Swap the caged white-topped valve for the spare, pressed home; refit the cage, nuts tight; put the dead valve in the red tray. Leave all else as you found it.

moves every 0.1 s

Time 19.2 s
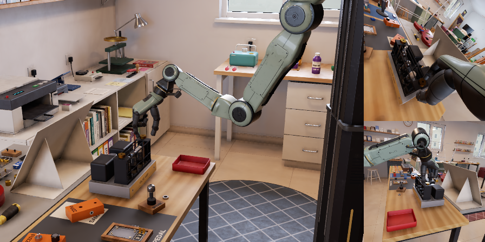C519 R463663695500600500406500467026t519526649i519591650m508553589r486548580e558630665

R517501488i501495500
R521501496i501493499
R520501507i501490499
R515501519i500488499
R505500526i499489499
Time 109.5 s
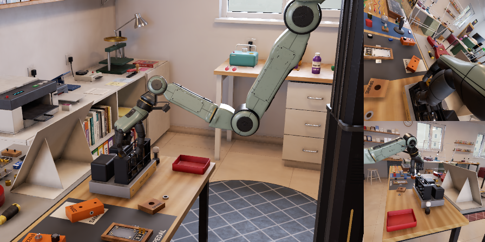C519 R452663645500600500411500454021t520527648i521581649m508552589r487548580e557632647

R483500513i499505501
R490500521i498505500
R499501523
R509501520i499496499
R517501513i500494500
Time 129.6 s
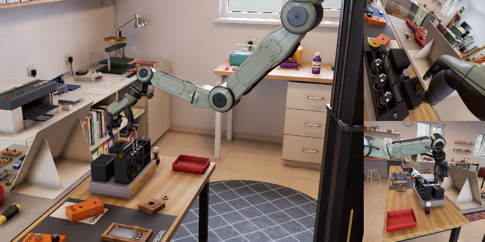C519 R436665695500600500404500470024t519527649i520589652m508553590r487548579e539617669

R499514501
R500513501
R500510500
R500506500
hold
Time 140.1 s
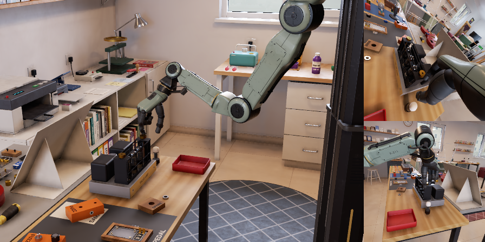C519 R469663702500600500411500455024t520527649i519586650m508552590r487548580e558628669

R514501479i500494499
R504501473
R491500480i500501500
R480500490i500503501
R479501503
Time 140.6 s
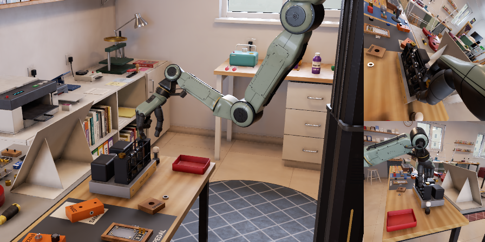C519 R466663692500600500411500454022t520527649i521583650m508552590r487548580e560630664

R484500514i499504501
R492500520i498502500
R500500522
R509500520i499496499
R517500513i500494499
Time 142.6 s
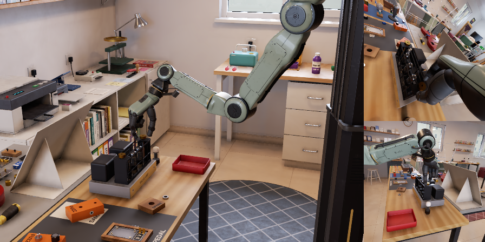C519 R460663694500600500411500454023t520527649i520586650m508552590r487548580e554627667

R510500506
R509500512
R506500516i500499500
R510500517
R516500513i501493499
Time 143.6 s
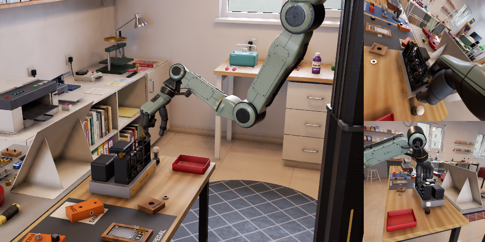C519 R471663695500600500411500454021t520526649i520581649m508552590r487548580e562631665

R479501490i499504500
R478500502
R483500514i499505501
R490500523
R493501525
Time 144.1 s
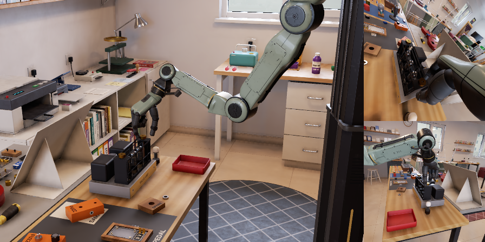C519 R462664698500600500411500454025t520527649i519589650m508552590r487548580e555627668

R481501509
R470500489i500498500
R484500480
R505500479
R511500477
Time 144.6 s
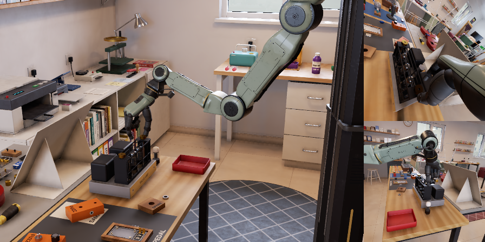C519 R455664694500600500411500454026t515524649i519587650m508552590r487548580e551625668

R510500476
R520500491t507507499
R530501509t504507499
R516501518t501502500
R495500520t499499500
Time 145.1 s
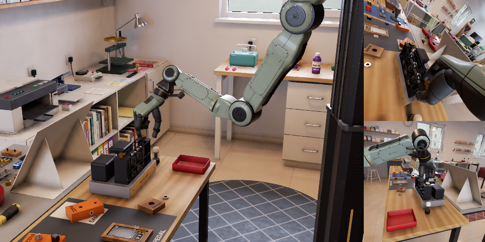C519 R464664693500600500411500454023t521528649i520587651m508552590r487548580e558630665

R490500524
R492500525i500497499
R481500508t499500500i500495499
R470499488
R484499480i500499500
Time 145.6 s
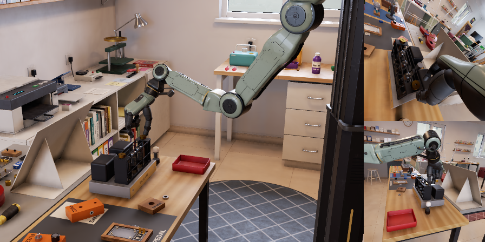C519 R455664698500600499411500454023t520526649i520586650m508552590r487548580e550624670

R505499480
R511500477
R507500476t505502500
R506500494t507506500
R507501516t505508499
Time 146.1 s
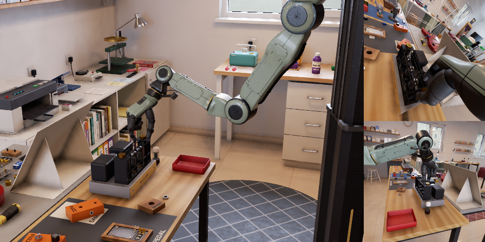C519 R459664691500600500411500454024t520526649i520585650m508552590r487548580e554628665

R505501518t503505499
Rt500501500
R502500502t498499500
Rt498499500i500499500
Rt498503500i500496500
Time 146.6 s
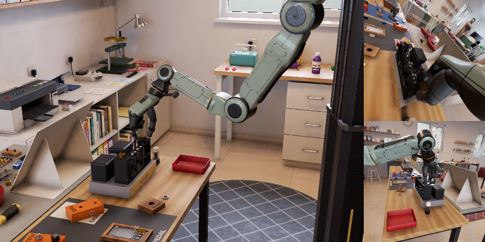C519 R460664694500600500411500454022t520528648i520585650m508552590r487548580e554627667

Rt499504500
Ri500496500
Rt500504500i500496500
Ri500496500
Rt500503500i500495500
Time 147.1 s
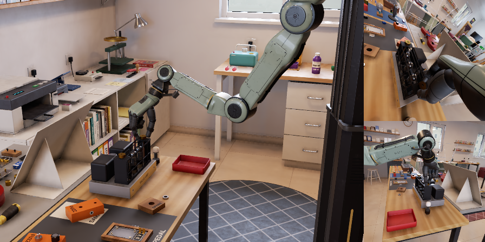C519 R460664694500600500411500454013t519533648i520579650m508552590r487548580e554627667

Rt500503500i500495500
Rt500499500i500495500
Rt501508498i501492498m500500498r500500499
Rt502517495i503483494m500500496r500500496
Rt503525492i504476491
Rm500500496r500500496
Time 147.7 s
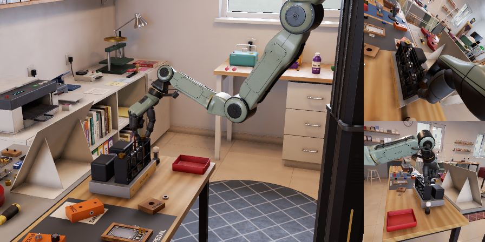C519 R460664694500600500411500454009t519535648i521575650m508552586r487548576e554627667

Rt503525492m500500496r500500497
Rm500500496r500500497
Rt503517495i503483494m500500496r500501497
Rt502510498i502490497m500500496r500501497
R500500500500501500500m500500496r500501497
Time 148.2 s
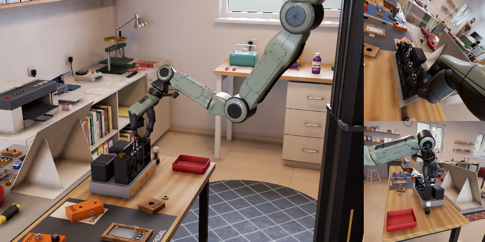C519 R460664694500600500411500454010t519535648i521576650m508553580r487549571e554627667

R500500500500506500500m500500497r500501497
R501500500500511500500m500501497r500501497
R501500500500514500500
R500500500500515500500i501489497r500502499
R500500500500520500500t503512497i501488497m500501499
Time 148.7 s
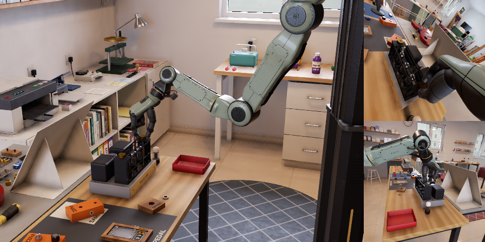C519 R460664694500600499405500470010t518535648i521576650m508554576r487551568e558630664

R500500500501525500500t504511497i501490497
R500500499501524500500i501490497
R500500499500521500500t505512497i501488497
R500500500500519500500t505514496i501487496
R500500500501519500500t506517495i502485495
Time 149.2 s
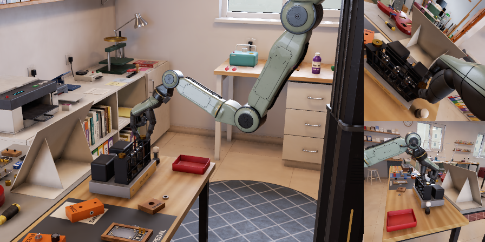C519 R460664694500600499401500515010t517536648i521575650m508554575r487552568e563633657

R500499500501519500500t506519494i503482494
R500500499500519500500t507522493i503480493
R500500500500519500500t508524492i504478492
R500499500501519500500
R500499500501519500500t509524492i503478492
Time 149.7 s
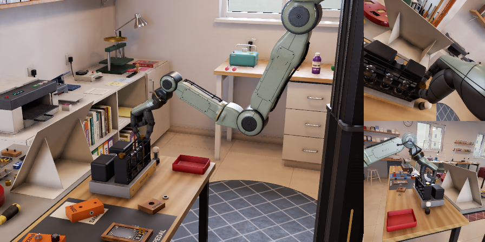C519 R460664694500600500411500546009t516536648i522574650m508554575r487552568e564635652

R500500499500519500500
R500500500500519500500t511524492
R500499500500519499500
R500499499500519499500
R498499497500519500500
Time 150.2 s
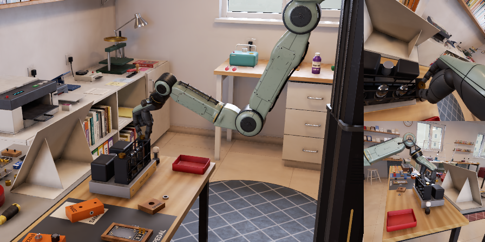C519 R460664695500600500436500577008t515537647i521574649m508554575r487552568e561634650

R497499497500519500500t512524493
R497499497500519500500
R497499497500519500500t515524493i503479493
R500500500500498500500
R498500499t517523493i503480493
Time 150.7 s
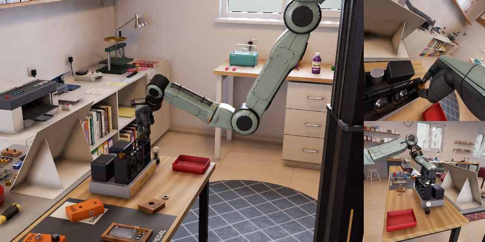C519 R461664695500600500456500590006t515538648i521573649m508554575r487552568e558633649

hold
hold
hold
hold
R499501499500500500500
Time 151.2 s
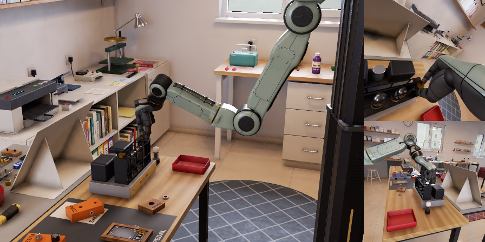C519 R462664695500600500453500588006t517538648i521573649m508554575r487552568e559633649

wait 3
Rt510521492i503482493
Rt505510497i501491497
Rt500499500i500500501
Ri500501500
Rt501500500
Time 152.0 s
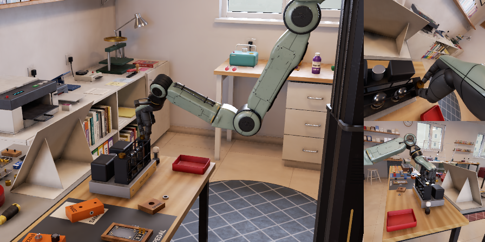C519 R462664695500600501453499588008t518537648i521574650m508554575r487552568e559633649

Rt502500500i500500499
Rt502499500i500501500
Rt503495500i500505500m500500501r500499501
Rt503491500i499510500m500499506r500498505
R499500500t503490500m500499505r500497508
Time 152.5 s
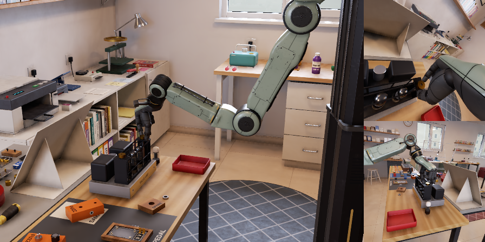C519 R461665695500600500453500588019t520530648i520582650m508553579r487550571e559633649

Rt500495500i499505500m500498509r500497508
Rt499500500m499499509r500499506
Rr500500504
Rm500500503
Rm500501502
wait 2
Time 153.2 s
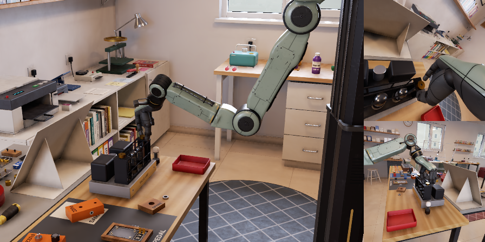C519 R461665695500600500453500588022t520528648i520585650m508552589r487549579e559633649

R498499498
R495498496
hold
hold
R500500500
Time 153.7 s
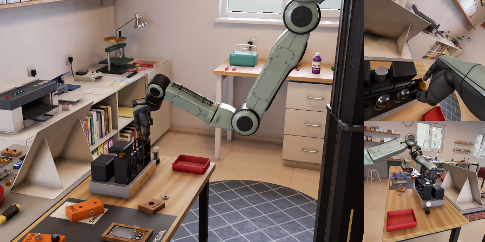C519 R460664694500600500453500588022t520528648i520585650m508553590r487549579e558633649

Rt500502500i500498500
Rt500503500i500497500
Rt500503500i500497500
Rt500503500i500496500
hold
Rt499503500i500496500
Ri500496500
Rt500502500
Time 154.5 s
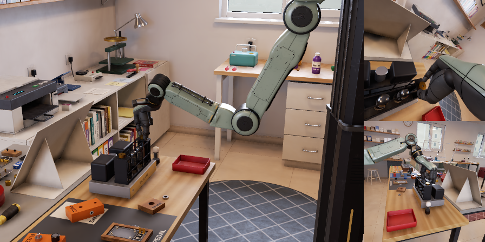C519 R460664694500600500453500588014t519533648i520579650m508553590r487549579e558633649

Rt500503500i500496500
Rt500498500i500496500
Ri500496500
Rt501508498i501493498m500500499r500500499
Rt502518496i503484495m500499496r500500496
Rt502525493i504477491
Rm500500496r500500496
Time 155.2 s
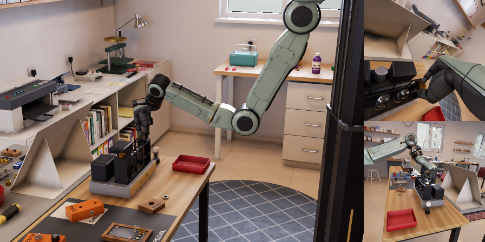C519 R460664694500600500453500588009t519536648i521575650m508552586r487549575e558633649

Rt502517495i503483494m500500496r500500497
Rt502509498i502490497m500500496r500500497
Rt502510498i501490497m500500496r500501497
Rm500500496r500501497
R500500500500504500500m500500496r500501497
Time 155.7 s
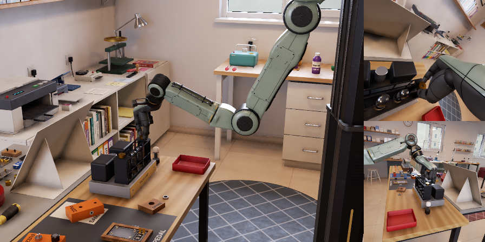C519 R460664694500600500453500588010t519535648i521575650m508553580r487550571e558633649

R500500500500512500500
R500500499500517500500m500501497r500501498
R500500499500519500500t503513497i502487497
R500500500500520500500t504516496i502484495m500501498r500501498
R500500500500519500500t506518495i503482494
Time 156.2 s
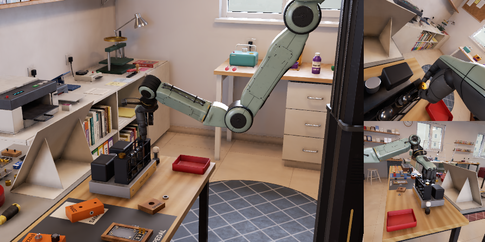C519 R460664694499600500481500598010t517535648i521575650m508554576r487551568e551630648

R501500500500515499500t506521494i503480493
Rt507523493i504478492
Rt507524492i503477492
hold
hold
Rt504512497i502488496
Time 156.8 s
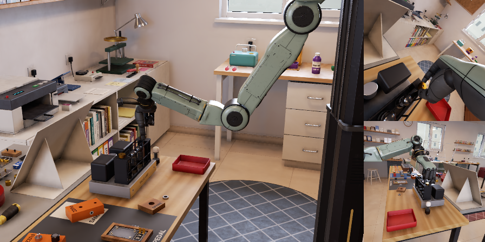C519 R460664694500600500494500600010t517535648i521575650m508554576r487551567e548628648

Rt500499500i501500500
Ri501500500
Rt500499500i500501500
hold
Rt501499500i500501500
Rt501495500i500505500m500500501r500500501
Rt502493500i499508499m500499506r500498506
Rt502495501i499507500m500498509
Ri498503500m500498509r500499506
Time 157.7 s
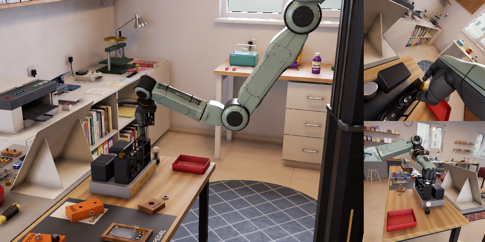C519 R460664694500600500494500600021t518528648i521584650m508552581r487549572e548628648

Rt501500500m500500507r500499507
Rm500501504r500499506
Rm500500503
Rm500501502r500500502
hold
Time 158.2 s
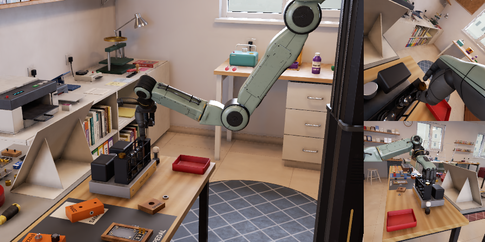C519 R460664694500600500494500600022t519528648i520585650m508552589r487548579e548628648

R501495500500500501500t500496500i500503500
R502486502500500502500
R508484507500500506500
R515489514499500512500
R522495519499500516500
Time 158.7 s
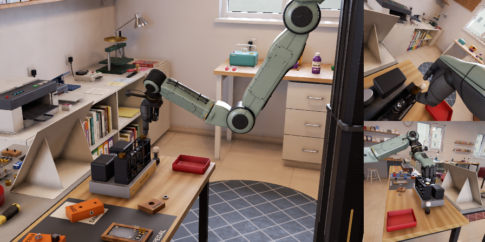C519 R464658699487599499494500600027t519524648i520588650m508553589r487548580e553631649

R525498521500501518500
R525501522500501519500
R524504522499500519500
R524511522500500519500
R523522521500500519500
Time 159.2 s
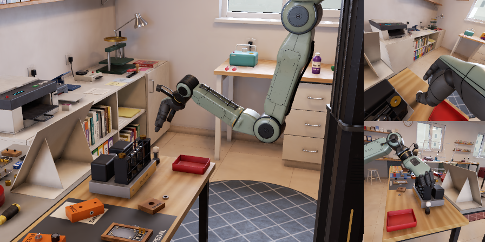C519 R474660710456590497494500600027t519524648i520588650m508553589r487548580e578639647

R519532516500501515500
R511539509500501509500
R504537504500500504500
R501528501
R500516500
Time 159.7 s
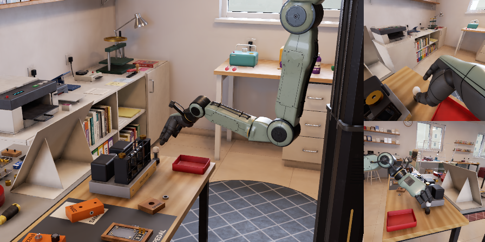C519 R479678715443582496494501600027t519524648i520588650m508553589r487548580e590641643

R500507500501501500500
hold
hold
hold
R496506499
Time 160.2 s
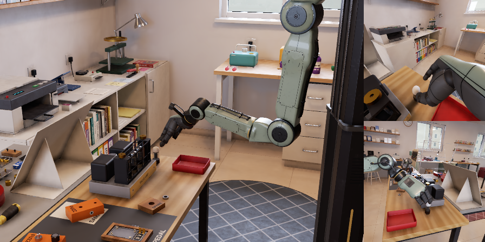C519 R479679715443582497495500600027t519524648i520588650m508553589r487548580e591641642

R493511499
R491512499
R491512499
R492512499
R493512499
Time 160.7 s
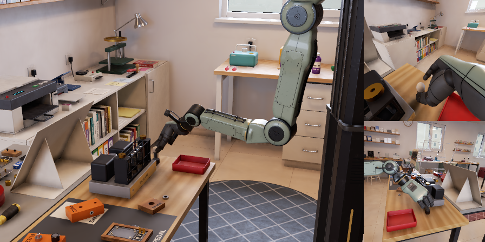C519 R474686714443582497495500600027t519524648i520588650m508553589r487548580e588640644

R493510500
R494508500
R497505500
hold
R500499500
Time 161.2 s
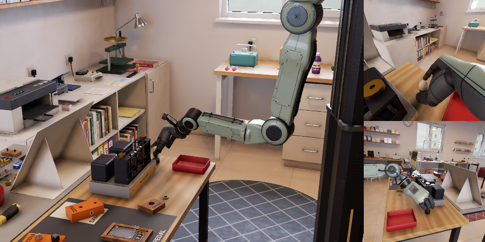C519 R472689714443582497495500600027t519524648i520588650m508553589r487548580e586640645

Rt500502500i500499500
Rt500506500i500495500
hold
Ri500495500
Rt500503500i500495500
